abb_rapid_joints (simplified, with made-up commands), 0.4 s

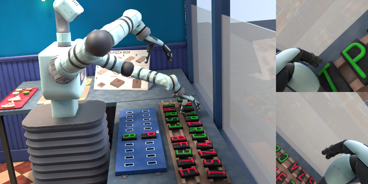R joints 107 77 -71 122 -126 100 -139, 440 -177 427, 0 0 -100, 100 0 0, 81, tips 13 -10 103, 18 89 104, 3 90 105. L joints 54 33 -55 67 49 -66 73, 622 183 40, 0 0 -100, -100 -10 0, 81, tips 13 9 104, 18 -88 105, 3 -88 105. Torso joints 308. Base. Camera 349 -1604 743, 0 95 -30, 100 -2 -8
T_ROB_R: MoveAbsJ [107.5,76.6,-71.3,122.2,-126.1,99.8,-139.1], v10, fine, tool0;
T_ROB_R: g_MoveTo 80.6;
T_ROB_R: Set_thumb [12.6,-10.3,103.3];
T_ROB_R: Set_index [17.8,89.0,104.3];
T_ROB_R: Set_middle [3.4,89.6,105.3];
T_ROB_L: MoveAbsJ [54.4,33.0,-55.4,66.5,49.0,-66.4,73.4], v10, fine, tool0;
T_ROB_L: g_MoveTo 80.6;
T_ROB_L: Set_thumb [13.0,9.1,103.6];
T_ROB_L: Set_index [17.6,-87.9,104.6];
T_ROB_L: Set_middle [3.0,-88.4,104.8];
Set_torso [307.6];
Set_base [0.0,0.0,0.0];

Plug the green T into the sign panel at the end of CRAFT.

T_ROB_L: MoveAbsJ [54.0,32.1,-55.7,65.0,47.8,-64.8,73.1], v30, fine, tool0;
T_ROB_L: Set_thumb [13.1,9.1,103.6];
T_ROB_L: Set_index [17.6,-87.8,104.7];
T_ROB_L: Set_middle [3.1,-87.9,104.7];
Set_base [-0.2,0.0,0.0];
